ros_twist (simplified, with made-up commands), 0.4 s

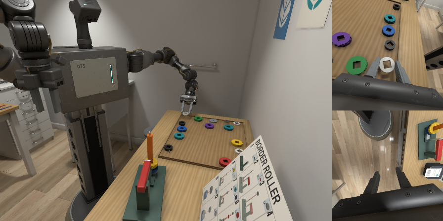R 359 -260 1153, 0 0 -100, 74 67 0, 45. L 264 521 878, 34 -65 -68, -88 -47 0, 40. Camera 992 -359 1377, -66 63 -40, 69 73 1

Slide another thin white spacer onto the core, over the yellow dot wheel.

right_twist: {linear: {x: 0.000, y: 0.000, z: 0.000}, angular: {x: 0.00, y: 0.00, z: 0.00}}
right_gripper: {position: 0.045}
left_twist: {linear: {x: 0.093, y: -0.191, z: 0.090}, angular: {x: 0.01, y: 0.00, z: -0.05}}
left_gripper: {position: 0.030}
